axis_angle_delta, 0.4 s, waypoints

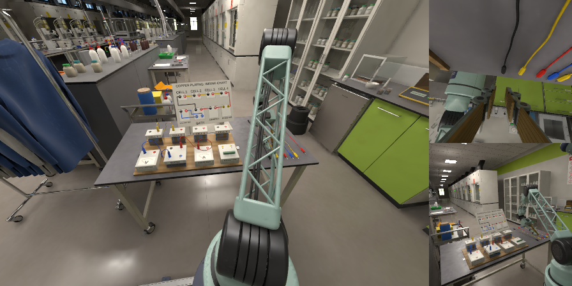R 151 -594 82, -59 66 -47, -75 -67 0, 26. Base. Camera 31 141 645, 46 -62 -63, -80 -60 0

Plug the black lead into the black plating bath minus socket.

position: -0.1 0.0 -5.4; rotation: -0.71 -0.55 0.44 2.2
base: 0.0 0.0 0.0
